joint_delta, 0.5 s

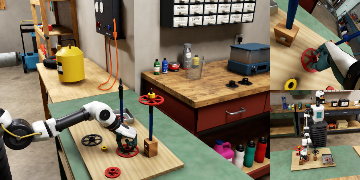R joints 32 12 71 2 -64 15, 608 -358 33, 0 1 -100, 95 -30 0, 17, tips 15 25 124, 16 71 125, 6 44 74, -10 40 66, -21 39 60. Torso joints 332. Base. Camera 129 -1136 650, 52 78 -35, 83 -56 -1

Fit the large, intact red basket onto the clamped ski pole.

R500500500500500500483t500510498i500491498m500500497r500500498l500500498 B500500500
